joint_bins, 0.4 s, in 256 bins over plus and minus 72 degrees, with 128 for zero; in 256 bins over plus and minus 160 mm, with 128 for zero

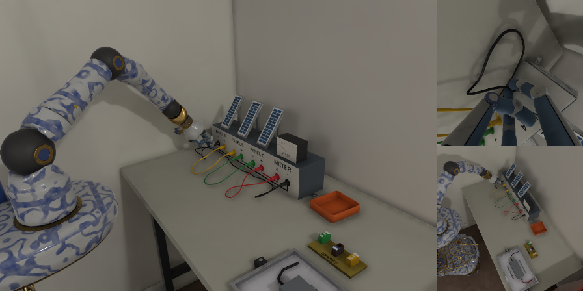R joints -34 57 -5 79 -54 18 82, 690 279 46, 61 0 -79, 79 -2 61, 14, tips 0 27 99, 8 1 147, -9 1 147. Torso joints 539. Base. Camera 101 -825 579, 46 80 -40, 85 -52 -7

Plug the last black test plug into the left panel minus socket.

134 132 135 119 131 133 119 32 128 129 130 136 135 132 119 136 133 128 128 128 128
